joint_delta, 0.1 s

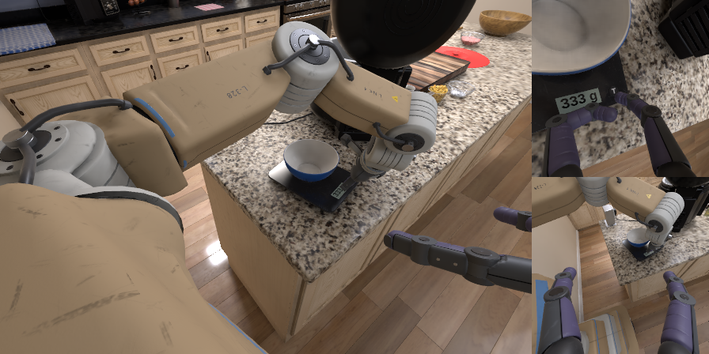R joints 103 24 -68 131 -55 -6 -130, 294 60 332, 18 82 -54, 93 -32 -18, 126, tips 0 -74 146, 0 74 147. L joints 97 13 -122 69 -71 -18 -27, 561 310 51, 41 40 -82, 90 -2 44, 0, tips 0 0 146, 0 -11 108. Torso joints 590. Camera 68 65 532, 43 56 -70, 79 -61 0

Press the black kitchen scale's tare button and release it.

L498508498504506497496500t500501500i500499501
